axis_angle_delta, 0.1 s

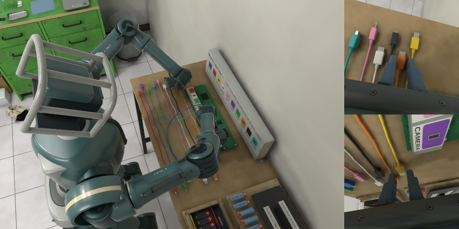R 489 -83 33, 1 -58 -82, 100 1 0, 21. L 466 367 25, 0 58 -82, 100 0 0, 22. Base. Camera 155 -513 1112, 19 53 -82, 94 -33 0

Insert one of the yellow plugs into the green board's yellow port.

right position: 0.0 -0.3 -1.2; rotation: 0.66 -0.20 -0.72 0.7
left position: 0.1 0.0 -0.7; rotation: -0.94 0.32 -0.08 0.4
base: 0.0 0.0 0.0
